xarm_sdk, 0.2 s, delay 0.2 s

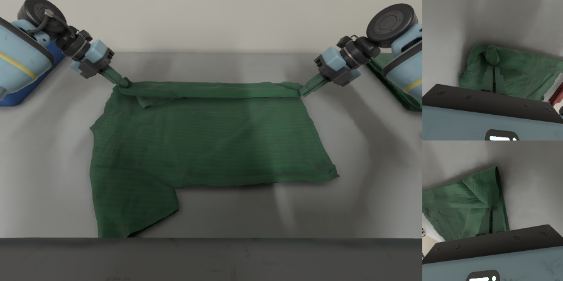R 637 -298 48, 7 46 -88, 0 -89 -46, 4. L 673 293 48, 8 -46 -88, 0 -88 47, 3. Base. Head 0 56. Camera 217 0 390, 56 0 -83, 0 -100 0
right.set_servo_cartesian([637.2, -298.1, 48.1, -152.3, -3.8, -1.8])
right.set_gripper_position(28)
left.set_servo_cartesian([672.9, 293.2, 48.4, 152.1, -3.8, 2.2])
left.set_gripper_position(20)
base.move(0.0, 0.0, 0.0)
head.move(0.1, 56.0)

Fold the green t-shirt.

right.set_servo_cartesian([638.2, -294.2, 39.3, -149.8, -3.7, -1.9])
right.set_gripper_position(45)
left.set_servo_cartesian([673.7, 291.3, 39.4, 149.7, -3.7, 2.4])
left.set_gripper_position(1)
base.move(-0.2, 0.0, 0.0)
head.move(0.1, 55.9)
